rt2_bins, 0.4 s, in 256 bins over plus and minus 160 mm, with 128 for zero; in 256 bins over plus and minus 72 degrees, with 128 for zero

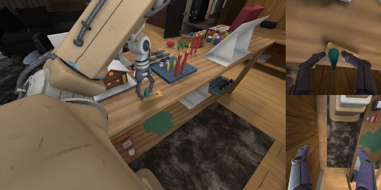R 367 -177 211, 0 0 -100, 0 100 0, 126, tips 0 -74 146, 0 74 147. L 339 400 38, 4 -17 -98, 98 18 0, 41, tips 0 29 146, 0 -29 147. Base. Head 55 45. Camera 87 68 443, 40 58 -71, 82 -57 0

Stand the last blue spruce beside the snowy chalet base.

0 128 128 128 128 128 128 0 128 128 128 128 128 128 128 128 128 128 128 128 174 128 125 128 128 130 128 128 128 128 128 128
